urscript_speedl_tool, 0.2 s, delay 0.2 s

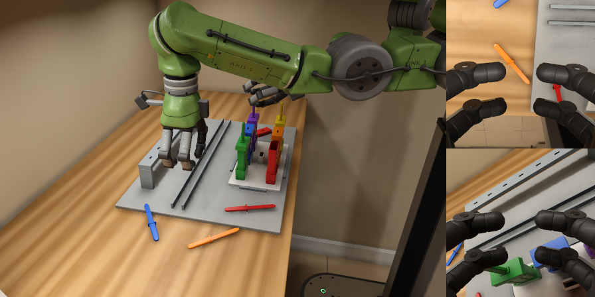R 68 341 871, -83 52 20, 45 42 79, 24, tips 18 -20 130, 18 20 131, -18 20 130, -18 -20 130. L -75 369 603, 0 100 0, 24 0 97, 24, tips 18 20 131, 18 -20 130, -18 -20 130, -18 20 131. Base. Camera 549, 0 49 87, 100 0 0

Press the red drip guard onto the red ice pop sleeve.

speedl(in_tool([0.151, 0.080, 0.049, -0.95, -0.75, 1.14]), a=5) # right
rq_move(207) # right
set_thumb([0.000, 0.000, 0.000]) # right
set_index([0.000, 0.000, 0.000]) # right
set_middle([0.000, 0.000, 0.000]) # right
set_ring([0.000, 0.000, 0.000]) # right
speedl(in_tool([0.001, -0.002, 0.001, 0.00, 0.00, 0.00]), a=5) # left
rq_move(207) # left
set_thumb([0.000, 0.000, 0.000]) # left
set_index([0.000, 0.000, 0.000]) # left
set_middle([0.000, 0.000, 0.000]) # left
set_ring([0.000, 0.000, 0.000]) # left
set_base([0.000, 0.000, 0.00])
